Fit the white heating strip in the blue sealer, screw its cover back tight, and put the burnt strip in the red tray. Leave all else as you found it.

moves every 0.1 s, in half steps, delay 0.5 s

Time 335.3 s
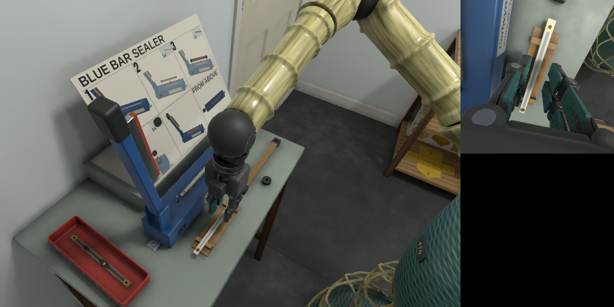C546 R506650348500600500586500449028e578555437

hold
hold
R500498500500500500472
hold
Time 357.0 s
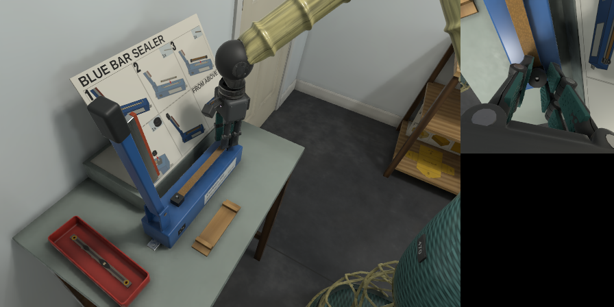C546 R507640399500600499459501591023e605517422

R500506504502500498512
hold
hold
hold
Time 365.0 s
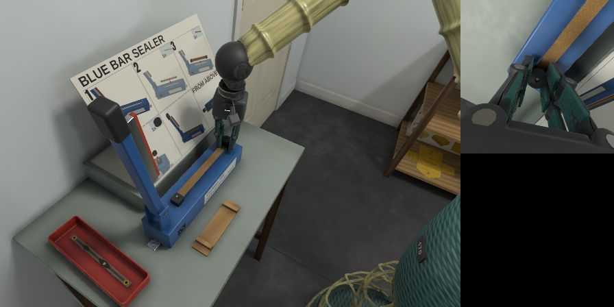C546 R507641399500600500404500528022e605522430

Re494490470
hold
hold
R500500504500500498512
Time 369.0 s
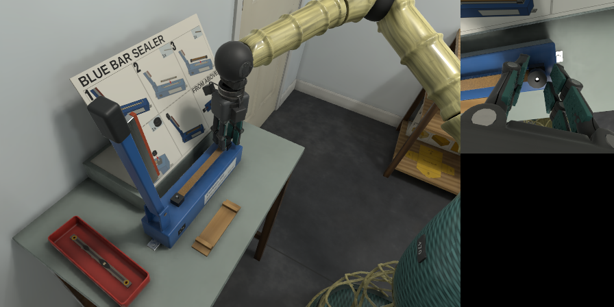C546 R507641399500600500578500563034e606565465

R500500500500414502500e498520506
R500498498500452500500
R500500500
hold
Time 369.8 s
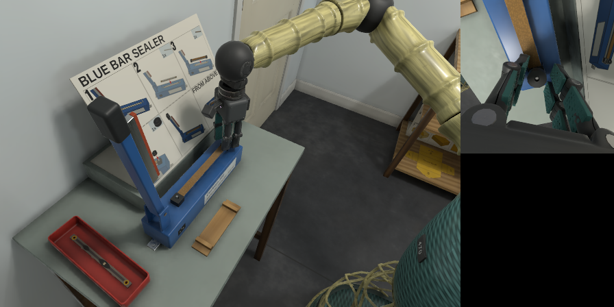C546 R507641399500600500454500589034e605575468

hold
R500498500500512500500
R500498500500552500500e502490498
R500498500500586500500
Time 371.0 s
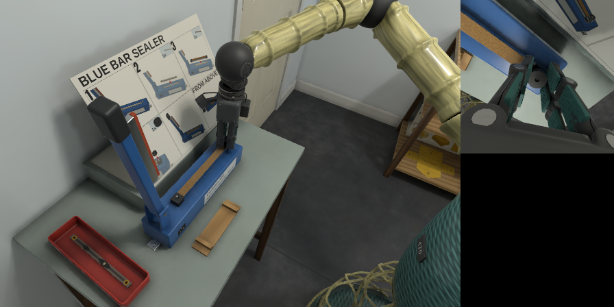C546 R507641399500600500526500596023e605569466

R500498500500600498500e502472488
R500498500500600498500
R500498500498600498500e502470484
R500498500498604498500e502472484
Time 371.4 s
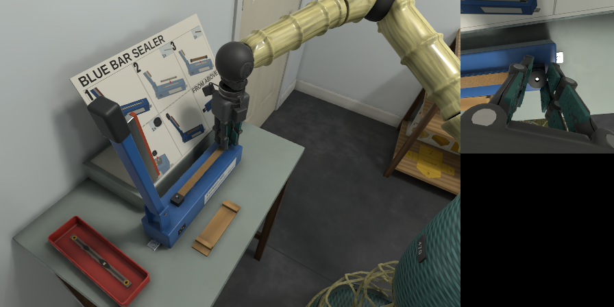C546 R507641399499600500587500550023e606564464

R500498500498606498500
R500498500498606498500e500466480
R500498500500606498500
R500498502498606498500e500464476
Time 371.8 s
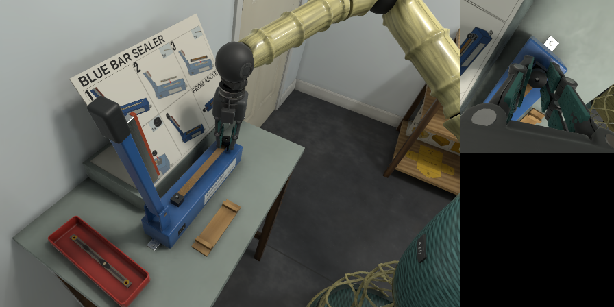C546 R507641399499600500597501476023e606557461

R500498502498604498500e502466476
R500498502498606498500e500462470
R500498502500606500500e500460468
R500498502500606500500
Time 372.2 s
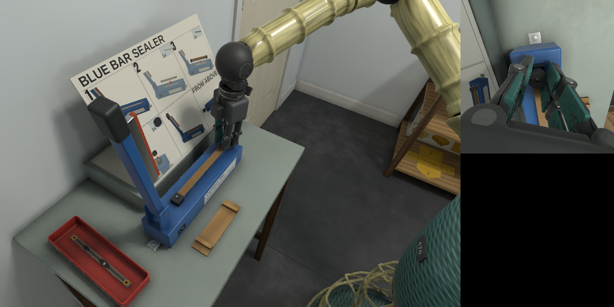C546 R507641399499600500550501413023e607550457

R500498502500606500500e500454458
R500498502500606500500
R500498502500604500500e496454452
R500500502500604498500
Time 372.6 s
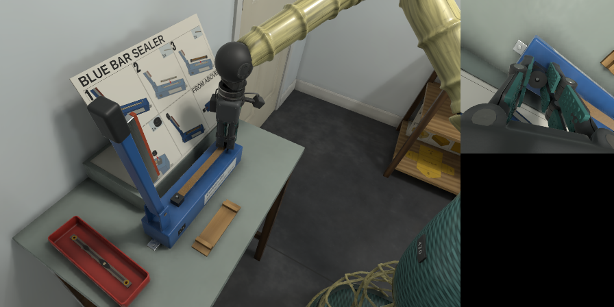C546 R507641399500600500471500404023e607541451

R500500502500608498500e494452440
R500500502500606498500e494456438
R500500502500606498500e493456430
R500500502500606498500e491456426
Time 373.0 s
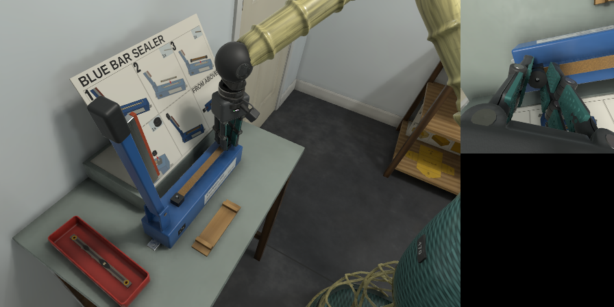C546 R507641399500600500410500456023e606531441

R500500502502600498500e489460426
R500500504502588498500
R500500504500576498500
R500500504500546498500e488480446
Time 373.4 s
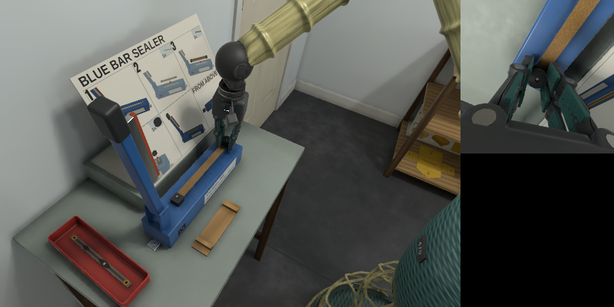C546 R507641399500600499406500535023e605521429

hold
hold
R500500504502500498512
hold
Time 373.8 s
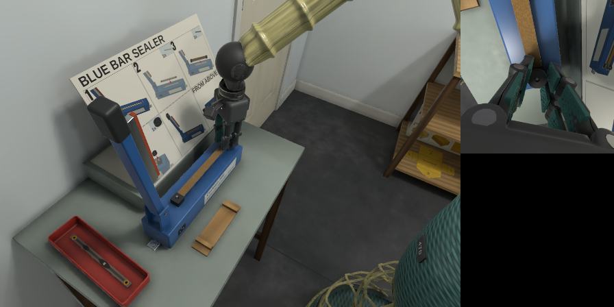C546 R507641399499600499456500590023e603513413

hold
hold
R500500496500492500500
R500500496500454500500e508516540
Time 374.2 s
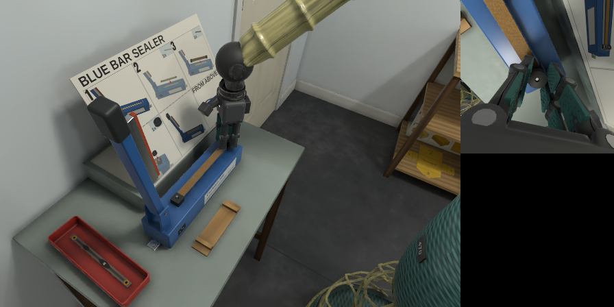C546 R507641399499600499475500597023e602510407

R500500498500414500500
R500500502498396500500e513538584
R500498500500394500500e511542584
R500498498500394500500
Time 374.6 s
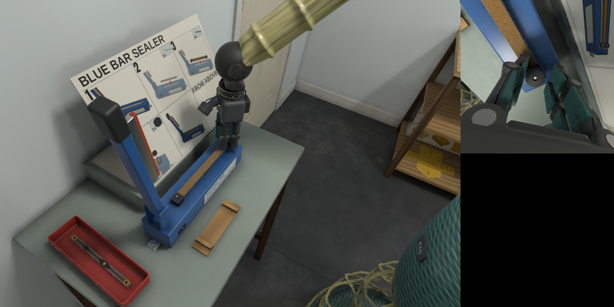C546 R507641399500600500475500597035e602510406

R500500498500394500500e507548572
R500500500500396500500
R500500502500396500500e505550564
R500500498500396500500
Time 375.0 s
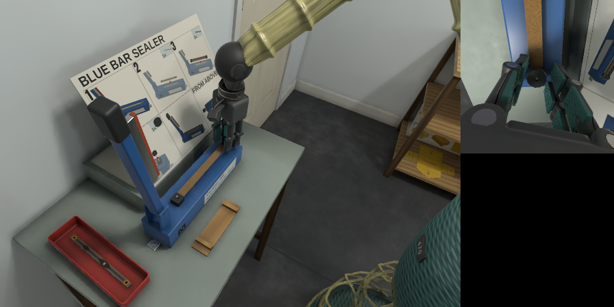C546 R507641399500600500428500570035e604515418

R500502498500394500500e502550552
R500500498500396500500
R500500500500394500500e502548544
R500500500500396500500
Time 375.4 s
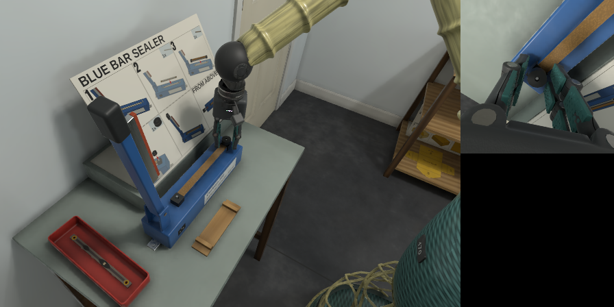C546 R507641399500600500400500495035e606525434

R500500498500396500500e500544536
R500498498500394500500
R500500500500394500500e498542530
R500500498500394500500
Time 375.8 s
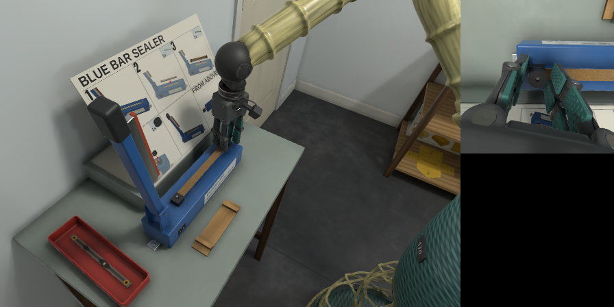C546 R507641399500600500435500424035e607535446

R500502498500394500500e498540524
R500500498500394500500
R500500500500396500500e498538522
R500500500500398500500
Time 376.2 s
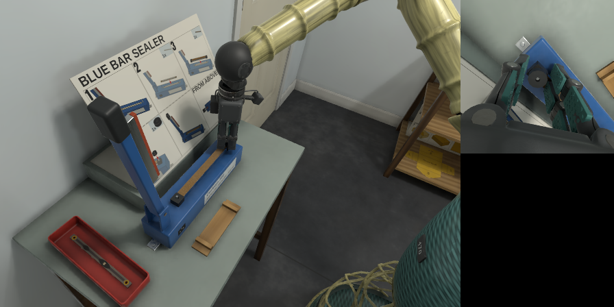C546 R507641399500600500510500400035e607545454

R500502500500398500500e498534518
R500500498500398502500
R500500498500398500500e498530514
R500498500500400500500
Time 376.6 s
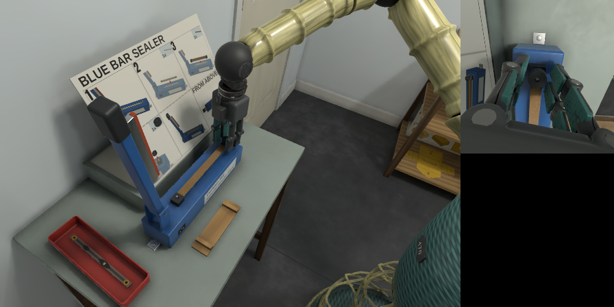C546 R507641399500600500579500439035e606554459

R500500500500400500500e498528512
R500500498500400502500
R500500498500400500500e496528510
R500500498500398500500
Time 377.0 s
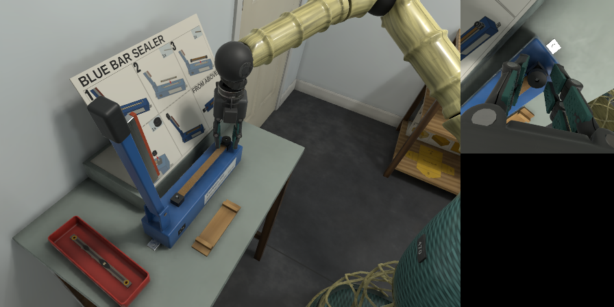C546 R507641399500600500599500513035e606561463

R500500500500398500500e496526508
R500498500500400502500
R500500500500400502500e498524508
R500500498500420500500
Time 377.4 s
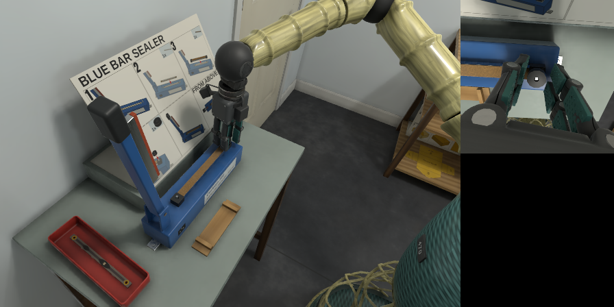C546 R507641399500600500562500578035e605567465

R500502500500462500500
R500500500500490500500
hold
R500498498
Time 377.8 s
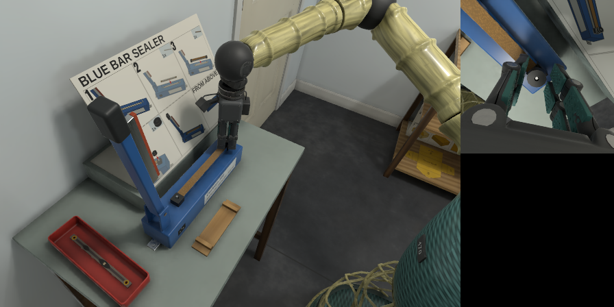C546 R507641399500600500489500599035e605572467

R500498498500500500465
hold
R500500500
hold
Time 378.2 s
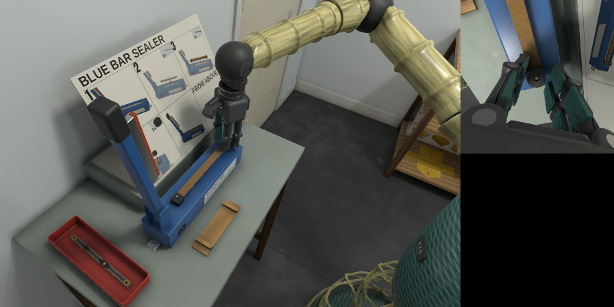C546 R507641399500600500453500588035e605574468

R500500500500520500500
R500500500500560500500e500490496
R500500500500590500500
R500500500500600498500e500480492
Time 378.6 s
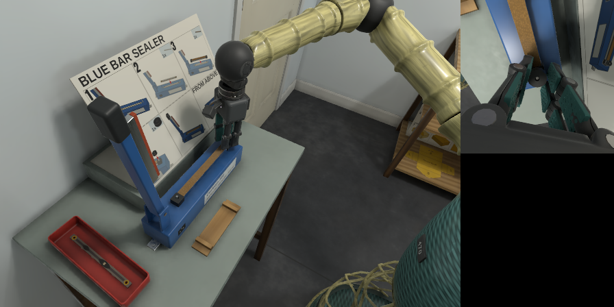C546 R507641399500600500453500588023e605574468

R500500500500600498500
R500500500500600498500e502478492
R500500500500602500500
R500500500500600498500e502476490
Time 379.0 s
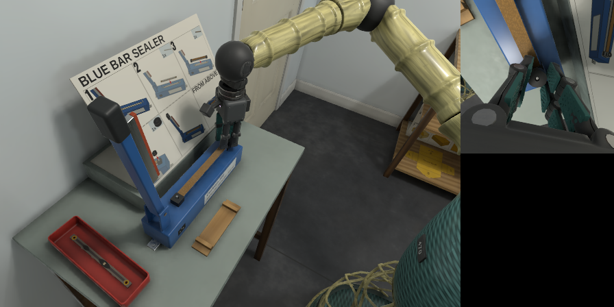C546 R507641399500600500473500596023e605573468

R500500500500600498500
R500500500500602500500e502474488
R500500500500602500500
R500500502500600498500e502472488
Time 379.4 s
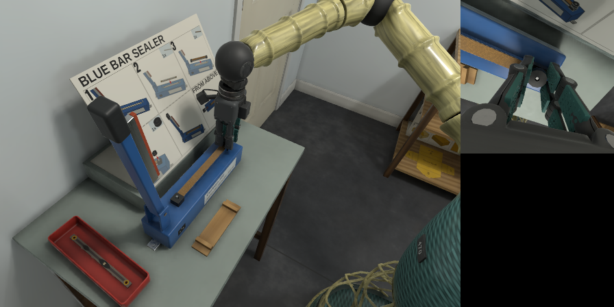C546 R507641399500600500548500588023e605568466

R500500502500602498500
R500500502500602498500e502470484
R500500500500606498500
R500500500500606498500e500466480
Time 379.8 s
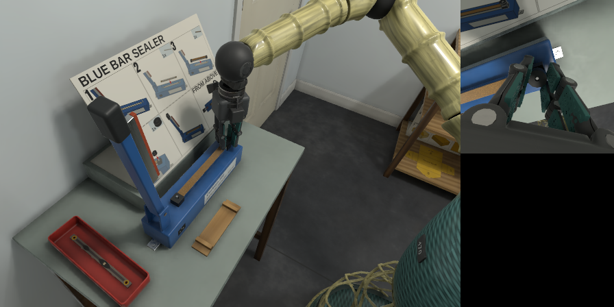C546 R507641399500600500596500529022e606562464

R500500502500606498500
R500500502500606498500e500464478
R500500502500608498500
R500500502498606498500e500462472
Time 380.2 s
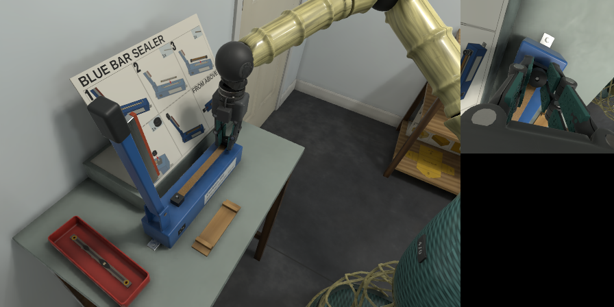C546 R507641399500600500589500454022e606556460

R500500502498606498500e500462470
R500500502500604498500e500460468
R500500502500606498500
R500500502500606500500e500456458
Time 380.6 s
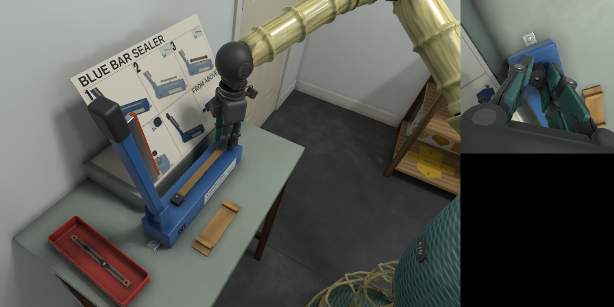C546 R507641399499600500527501404022e607548455

R500500502500606500500
R500500502500606500500e496454450
R500500502500606500500
R500500502500606498500e494452440
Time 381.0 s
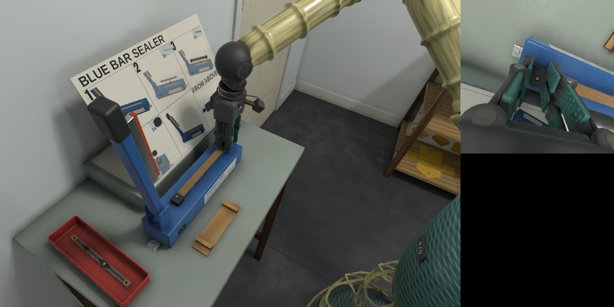C546 R507641399500600500449500414022e606538449

R500500502500606498500e492456438
R500500502500606498500
R500500502502606498500e489456424
R500500502502598498500
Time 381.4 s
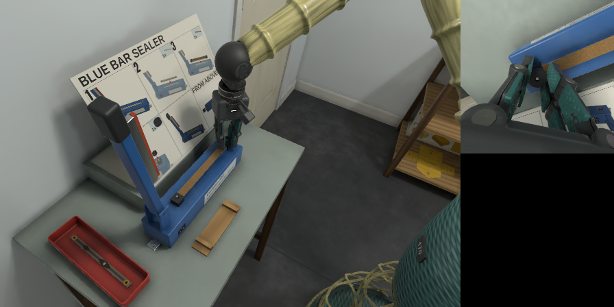C546 R507641399500600500402500478022e606528438

R500500502500590498500
R500502502502576498500
R500500504502542498500
hold
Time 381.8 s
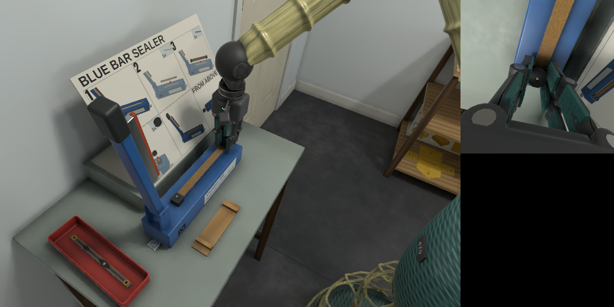C546 R507641399500600499417500556022e605518424

R500500504500506500500
hold
R500500504500504500527
hold
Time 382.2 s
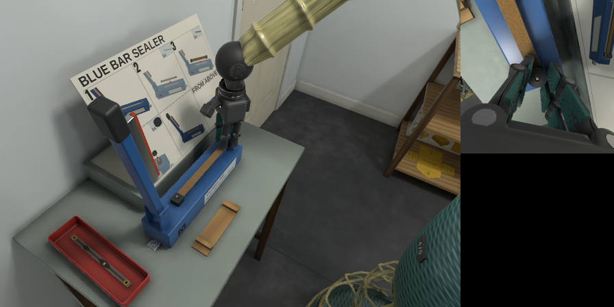C546 R507641399500600499468500595022e602511409

hold
R500500498
R498492496e500492482
R500468498e508478458
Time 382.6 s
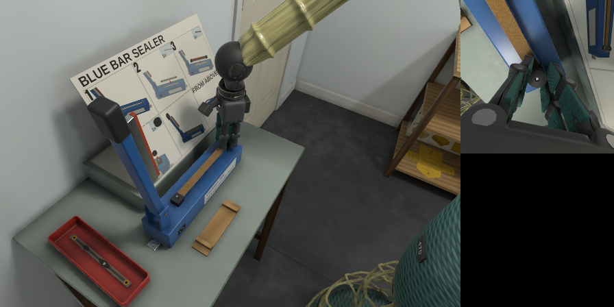C546 R507641399500600500473500596022e602510408

R504442496502494500500e520464440
R512422490502478500500e536456436
R522412486500462500500e552460464
R530408482500448500500e568470507
